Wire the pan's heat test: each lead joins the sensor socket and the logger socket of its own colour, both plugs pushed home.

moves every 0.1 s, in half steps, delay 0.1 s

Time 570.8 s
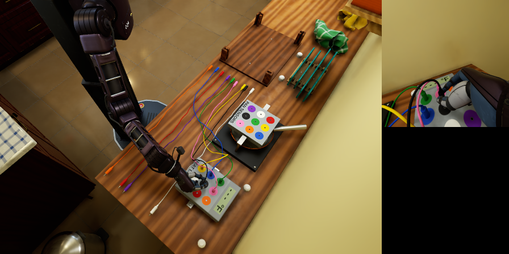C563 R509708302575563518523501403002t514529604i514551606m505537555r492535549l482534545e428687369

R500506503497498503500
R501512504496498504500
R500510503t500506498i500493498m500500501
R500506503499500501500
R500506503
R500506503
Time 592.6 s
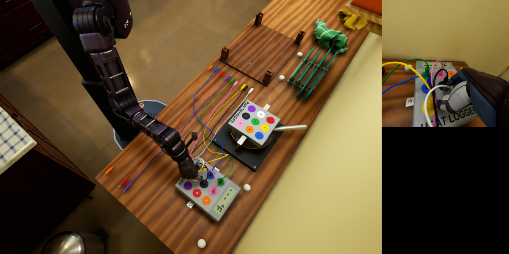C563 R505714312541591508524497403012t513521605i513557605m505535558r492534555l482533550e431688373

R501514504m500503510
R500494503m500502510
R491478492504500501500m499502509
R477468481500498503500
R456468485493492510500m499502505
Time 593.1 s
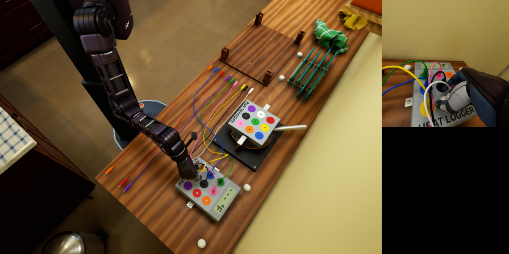C563 R503710310539592509524500403014t513521605i513557605m505538569r492534555l482533550e430688371

R435476496489488517500t500501500i500499500m500499496e442492477
R421490507485484524500t500505499i500496499m500499494
R414500514482482527500t500503500i500498500m500499493
R414508520482482527500t500505499i500497499m500499496
R416512521482482527500t500500501i500500501
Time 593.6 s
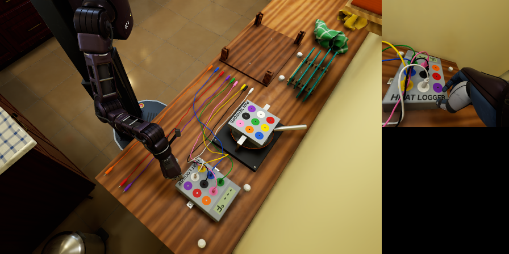C563 R482708311518598500538493408008t513525604i513554605m505537563r492534555l482533550e411687369

R417514523482484527500t500503499i500497499
R417514523484484529500t500498501i500502501
R417514523484482529500t500499500i500501500
R416516524484482529500
R416518524482484527500
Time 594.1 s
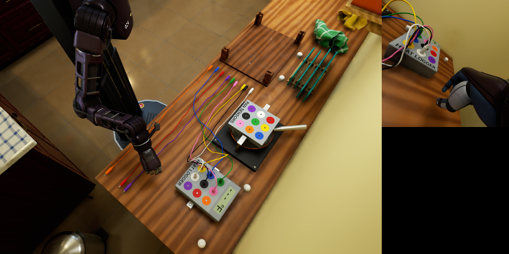C563 R459712316494599485555490417008t513525604i513554605m505536562r492534555l482533550e390684374

R416518524481484529500
R416518524482484530500
R417518523484482529500
R418520521482482527500e430464532
R416522521482484527500
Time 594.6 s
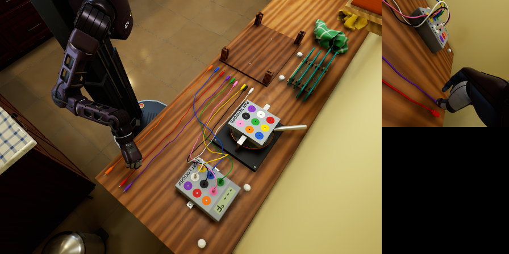C563 R435716321473590466569493428008t513524604i513554605m505536562r492534555l482533550e370677383

R418522518482484527500
R422520514483486526500
R431522508488488521500
R441522504490490516500
R455518495494494509500
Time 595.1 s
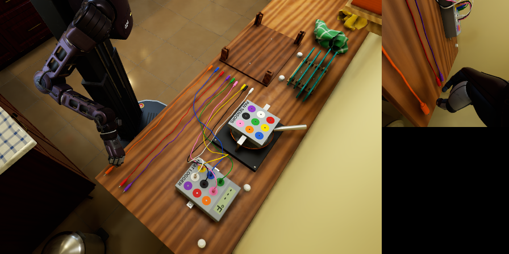C563 R415722324461578450579499438008t513524604i513554605m505536562r492534555l482533550e358670393

R470516491
R486510492
hold
hold
hold
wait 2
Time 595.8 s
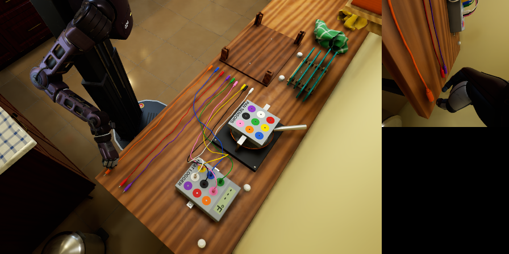C563 R410724322461577449579500439008t513524604i513554605m505536562r492534555l482533550e356668394

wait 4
R504500501
hold
hold
hold
R497514500
R494528500499500501500
R494534500
